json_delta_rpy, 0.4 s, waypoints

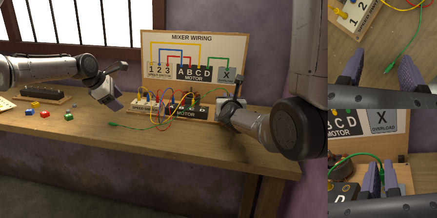R 423 -103 95, 96 29 -5, 29 -95 4, 10. L 228 248 98, 53 -28 -80, -78 -54 -32, 58. Base. Camera -390 -216 421, 82 37 -43, 42 -91 0

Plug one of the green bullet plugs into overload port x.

{"right": {"position": {"x": 0.0, "y": -0.4, "z": -6.4}, "rotation": {"roll": 3.3, "pitch": -1.5, "yaw": -0.8}, "grip": 0.00}, "left": {"position": {"x": -9.1, "y": 2.8, "z": -26.8}, "rotation": {"roll": 9.6, "pitch": 14.2, "yaw": -10.1}, "grip": 0.63}, "base": {"forward": -0.1, "left": 0.1, "turn_left": 0.0}}
